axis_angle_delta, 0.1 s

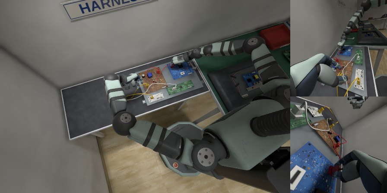R 589 -101 42, 22 10 -97, 41 89 19, 4, tips 5 28 103, 14 51 106, 6 38 53, -8 36 47. L 512 219 189, -50 -34 -80, -56 83 -1, 12, tips 13 -22 104, 12 -57 105, 5 -37 62, -8 -34 55. Base. Camera 183 385 985, 30 -18 -94, -50 -87 1

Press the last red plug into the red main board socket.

right position: -0.1 -0.3 -1.6; rotation: -0.70 0.71 -0.11 1.5; gripper: 0.0; thumb: 1.3 3.8 -2.1; index: 0.8 -4.0 -2.7; middle: 0.0 0.0 0.0; ring: 0.0 0.0 0.0
left position: 0.2 0.0 -0.1; rotation: -0.18 0.98 -0.07 0.1; gripper: 1.2; thumb: 0.0 0.0 0.1; index: 0.0 0.0 0.0; middle: -0.1 0.0 0.0; ring: 0.0 0.0 -0.1
base: 0.0 0.0 0.0
